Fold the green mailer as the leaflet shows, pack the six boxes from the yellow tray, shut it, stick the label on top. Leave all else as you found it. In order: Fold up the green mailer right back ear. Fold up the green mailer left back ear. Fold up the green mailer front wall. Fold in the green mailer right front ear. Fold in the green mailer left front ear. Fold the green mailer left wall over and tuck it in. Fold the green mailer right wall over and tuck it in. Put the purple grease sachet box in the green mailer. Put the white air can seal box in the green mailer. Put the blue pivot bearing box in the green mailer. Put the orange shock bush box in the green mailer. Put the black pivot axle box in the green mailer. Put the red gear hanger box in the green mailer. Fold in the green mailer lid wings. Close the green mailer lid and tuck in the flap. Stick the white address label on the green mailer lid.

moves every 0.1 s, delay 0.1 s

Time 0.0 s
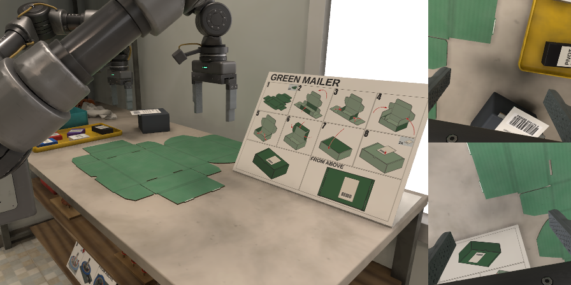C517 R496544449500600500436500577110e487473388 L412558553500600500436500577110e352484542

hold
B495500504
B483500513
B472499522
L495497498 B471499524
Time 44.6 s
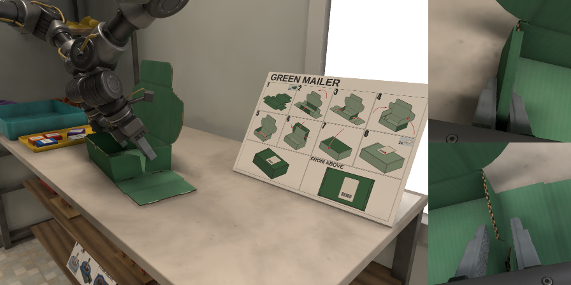C517 R456566460538587533558505419026e475466428 L424582513542586528557498418008e363485537

R527466490505497508484 L517503505495496491500
R537472487506497508500 L516503505494496490500
R544479484506496508497 L516503506493496490500
R551487481506496507500 L516503506495496491500
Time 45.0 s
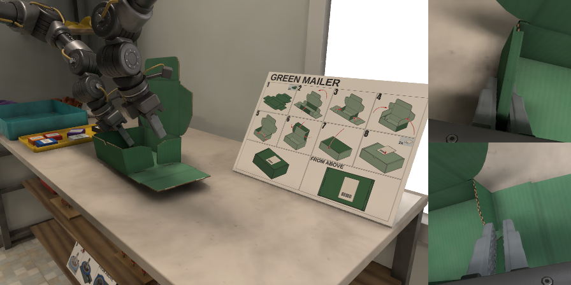C517 R469554455527587541561517422006e495458400 L429582515547586522561486422008e359487538

R554494480505496507500e534508406 L517503505497496493500
R556499481505496506500 L517503504498496493500
R555502482505497505494 L515503505498496493500
R547511480505498504500 L510503504497497493500
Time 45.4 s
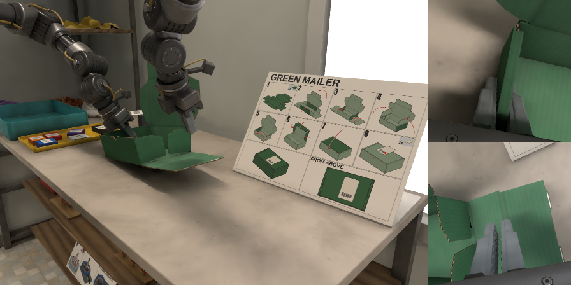C517 R491553447518586548562528427000e505463365 L435582516550584519564479426008e358488539

R536521479506499504500 L506503503498498493500
R524533482506500502500
R512538490505501501500 L503503502501500496500
R497531504505501501500e499524501
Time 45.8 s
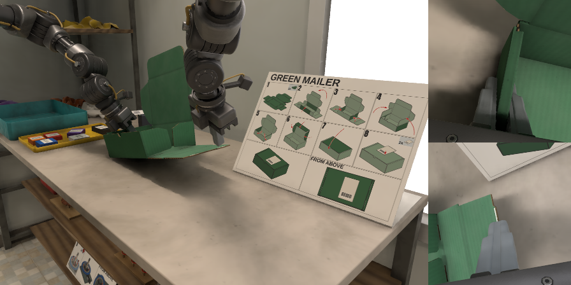C517 R501564440514583554562535430000e505474350 L435582517552584517564475427008e356489539

R486515517505501501500e500515512
R481493522505501501500e501503512
R482478521506501503517e500494508
R481476520508500505500 L504503499
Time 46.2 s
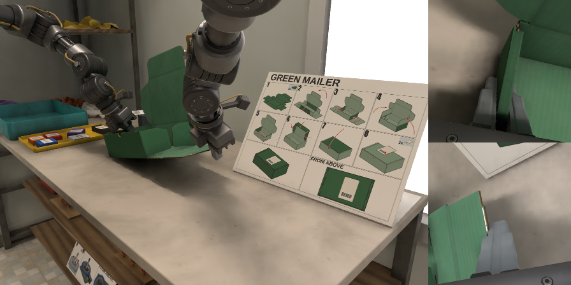C517 R498565445515579559560540431000e505476353 L435582518552584518564476427008e357489539

R485482517509500506540 L505503497501499496500
R487490515510500507500 L505503497501500496500
R488496514511500508540 L505503497501500497500
R485501516511500508532 L505503497502500498500
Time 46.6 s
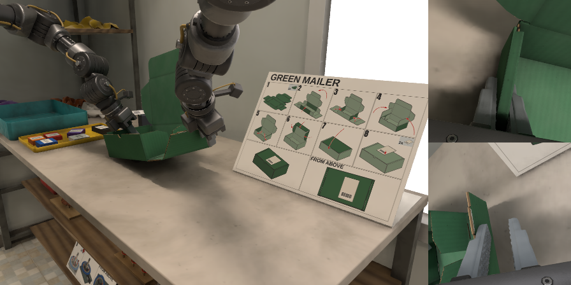C517 R492558451509572569555554436037e505478350 L435582518550584519564478427008e358488539

R484504519510501507535 L505503497504500499500
R480508524510501508500 L505503497505500500500
R479511526510500508500 L505503497504500499500
R485509518507500506500 L504503498503500498500
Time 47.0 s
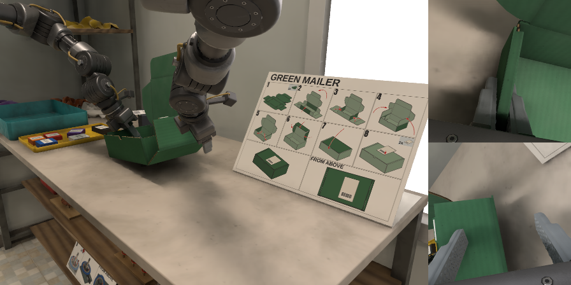C517 R485559459502562578548568445079e504487353 L435582517547585523565485426008e363488537

L504503498
hold
hold
hold
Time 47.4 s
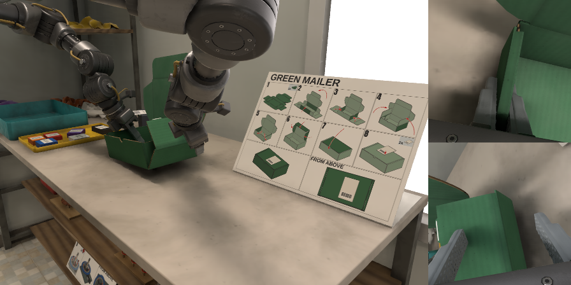C517 R482561462500558581546572448080e504490354 L436582517546586525565487425008e364488536

R495508510502500502500e499506511 L504504498502500497500
R488514519504500504500 L504503498504500499500
R483515524505500505500 L505504497506500501500e516500492
R484512522504500504497 L505504497506500501500
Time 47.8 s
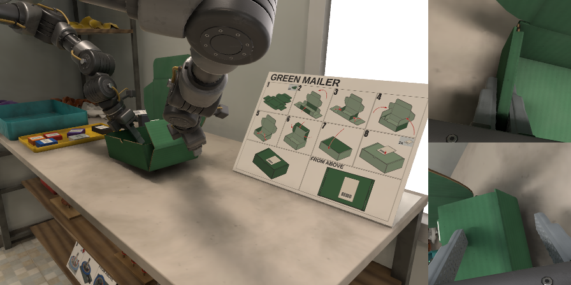C517 R479564467498555583543576451080e503494359 L436582517543586528566492425008e368487534

R486509518501500500497 L505504497506501501500
R488508515496500496493 L505503497505501500500
R492508510491500492500 L504503498504500499500
R496508506487500489495
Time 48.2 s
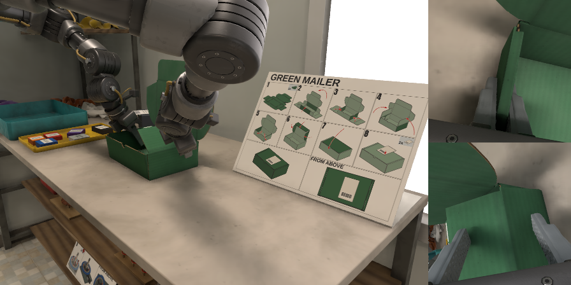C517 R473568474499558582545573449072e501497368 L437582516538586533565500424008e373486531

R498508503485500488500
R499508501485500487495
R499508501484500487500
R499509501484500487495e492481544
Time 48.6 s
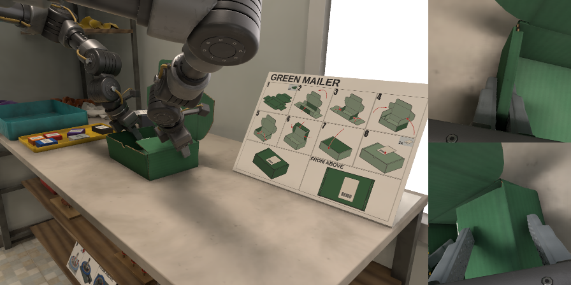C517 R473570474509570571555556438063e501490381 L437582516538586533565500424008e373486531

R500510500484500487500e488482547
R501511500485500486494e485486547
R502512499485500486500e481490547
R502513499485500487491
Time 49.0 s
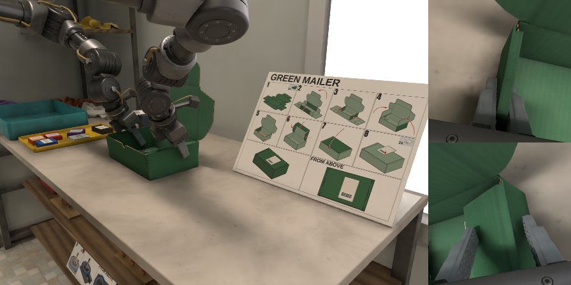C517 R472573475523580555563531429053e496484399 L437582516538586533565500424008e373486531

R503512498484500487494
R502512499484500487496
R504511496484501487497
R506509494485501487490
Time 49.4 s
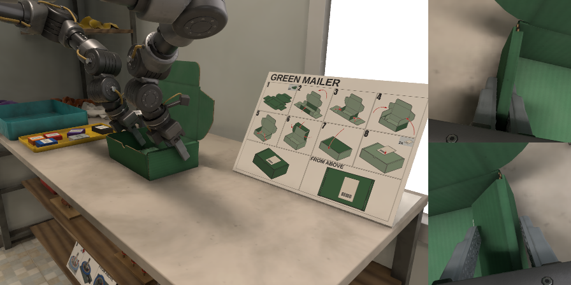C517 R473578474538585538566504425047e485484416 L437582516538586533565500424008e373486531

R507508492485500487500
R508506491486500487488
R507504492490501491500
R506502495
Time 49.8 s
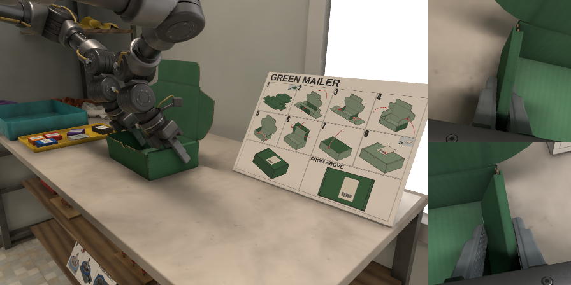C517 R476580471552583522564479427030e476486426 L437582516538586533565500424008e373486531

R504501497
R503501498
hold
R501501500500500500470
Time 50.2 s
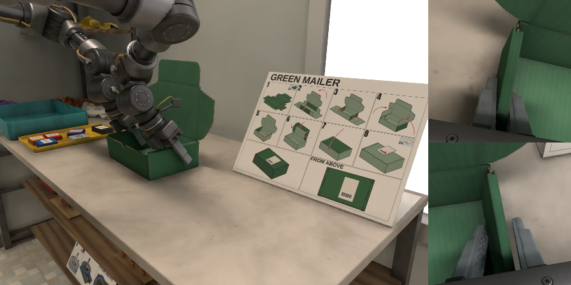C517 R477580470554582519564476427030e476486426 L437582516539586533565500424008e373486531

hold
hold
hold
hold
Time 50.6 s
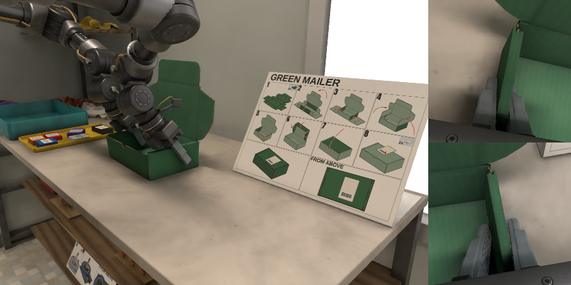C517 R476580470553583520564477427019e477486425 L437582516539586533565500424008e373486531

hold
R502501499498500498500
R501501500502500502500
R500501501506500505500
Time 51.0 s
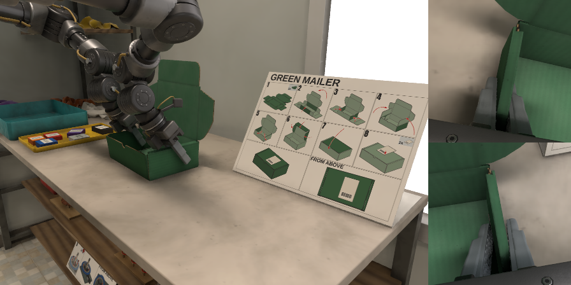C517 R476580470551583522565480426017e479485422 L437582516539586533565500424008e373486531

R501502500505500504500
hold
R502501500
R502501500497501497500
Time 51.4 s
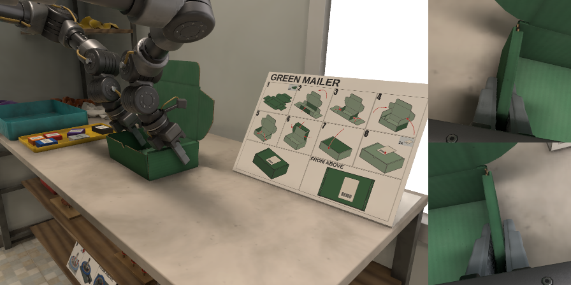C517 R476580470544585530566492426011e484485417 L437582516539586533565500424008e373486531

hold
hold
R502507499
R502512499
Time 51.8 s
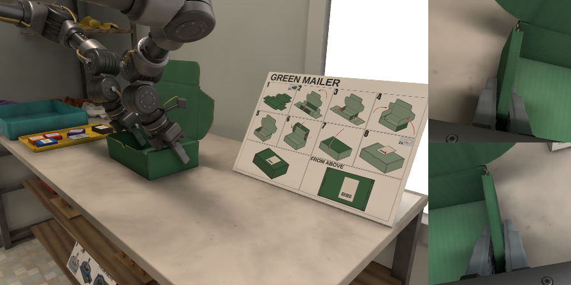C517 R476580470544585530566492425011e484485417 L437582516539586533565500424008e373486531

R502514499
R502517499496501496514
R503520498496501496508
R503522498
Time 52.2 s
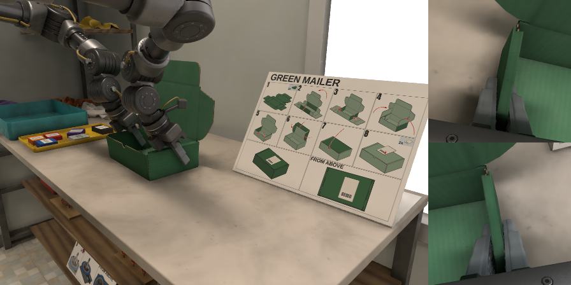C517 R476581470544584531566493425014e484486417 L437582516539586533565500424008e374486531

R503521498
hold
hold
hold
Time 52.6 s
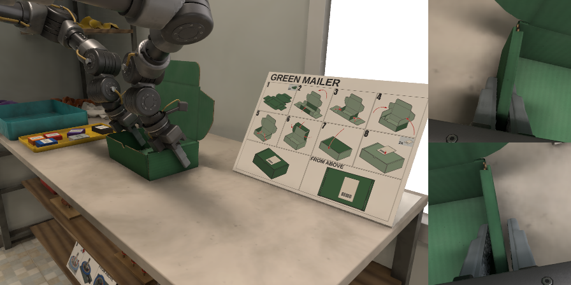C517 R476583470542587527567490426020e483486417 L437582516538586533565500424008e374487531

L501507502504499500507
L501511502506499502500
L501514503508499503500
L501517503508499503500
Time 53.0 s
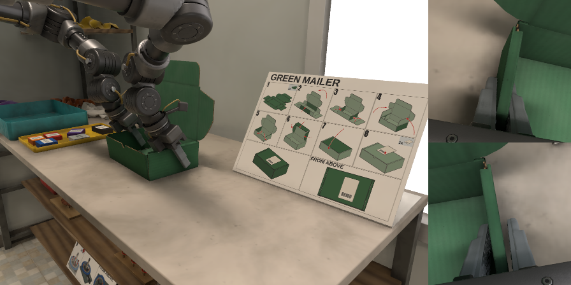C517 R476583470542587526567490427019e483486418 L436582516537586535565504424010e375487529

L501517503506499502507
hold
hold
hold
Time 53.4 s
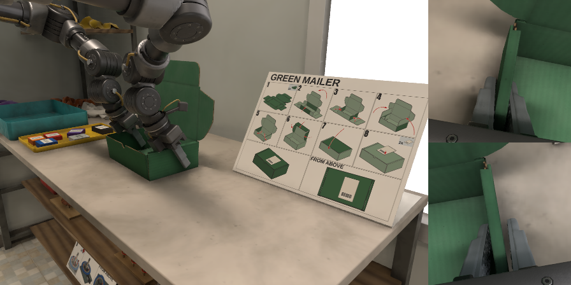C517 R476583470542587526567490427019e483486418 L436582516536586537564506423011e376487529

hold
hold
L501517503506498501514
L500517503507498502508
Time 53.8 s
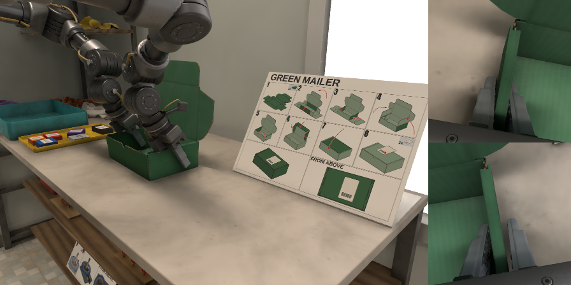C517 R476583470542587526567489427020e483486418 L436582516536586537564507423012e377487528

hold
hold
L503515502505498498500
hold
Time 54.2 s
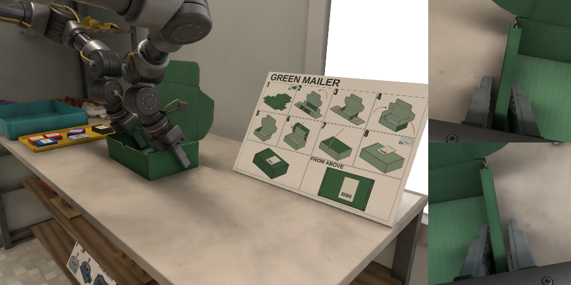C517 R476583470542587526567490426020e483486418 L436583516532587539563511423019e379487527

hold
hold
hold
L504515502
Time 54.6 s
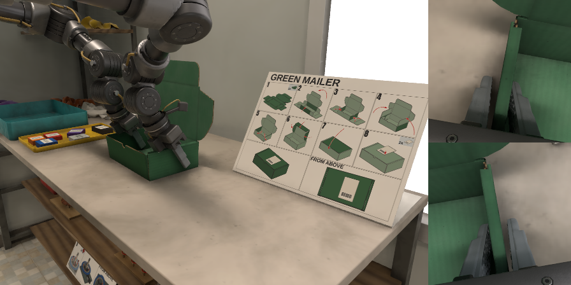C517 R476583470542587526567489427019e483486418 L436583516531587539563512423019e379487526

L503517502
L503519502
L503520502
hold
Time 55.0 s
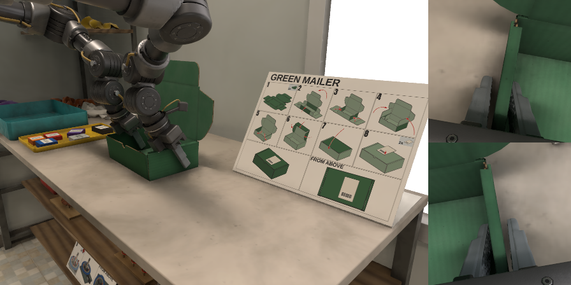C517 R476583470542587526567489426019e483486418 L435583516530587538563512423019e379487526

hold
hold
hold
R504505501505502496497e497502503
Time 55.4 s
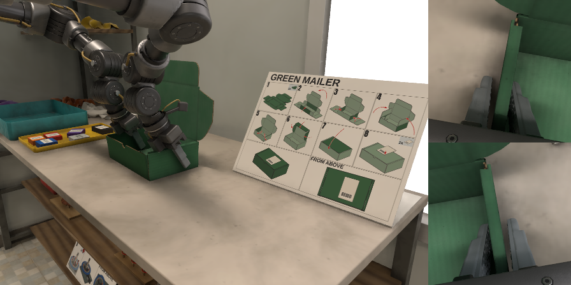C517 R476583470542587526567490426019e483486418 L435584516530588538563512423019e379487526

R503498502507502498480
R503497502508502500500
R502499503507501501500
R503501502505500500500
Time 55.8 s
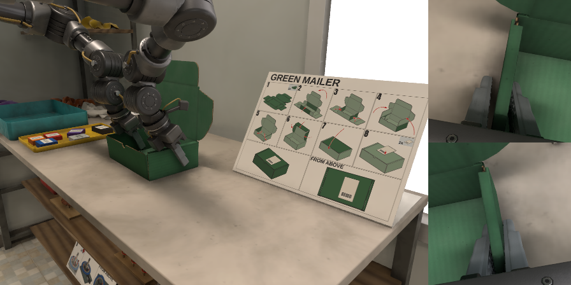C517 R475581470539586532566498425009e486485414 L435584516530588537563512423019e379487526

hold
R504501502
hold
hold
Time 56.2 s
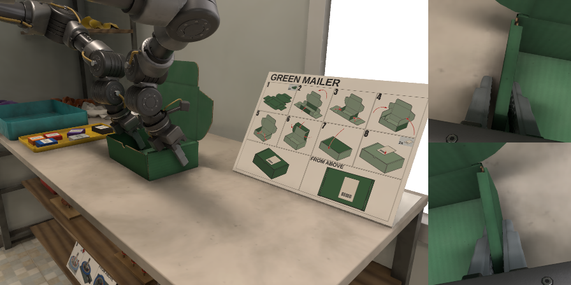C517 R475581470539586533566499425008e487485414 L435584516530588538563512423019e379487526

R504504502501500496507
R504506502500500496500
R504509502499500495500
R504512502499500495500 L504518503
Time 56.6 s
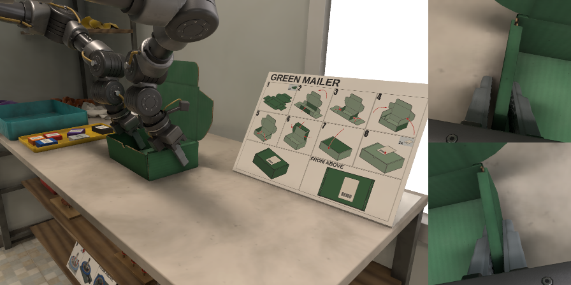C517 R475581470540586532566498425009e486485414 L435584516530588538563512423019e379487526

R504515501498500495500
R504518501497500494500
R504518501497500495507
hold
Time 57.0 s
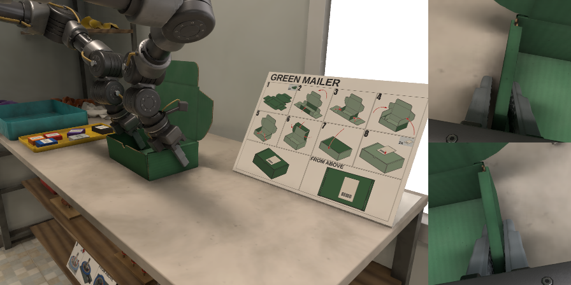C517 R475582470542585531566494425011e485486416 L435584516530587538563512423019e379487526

hold
R504517501497501495514
R505517501496501494508
R505517502
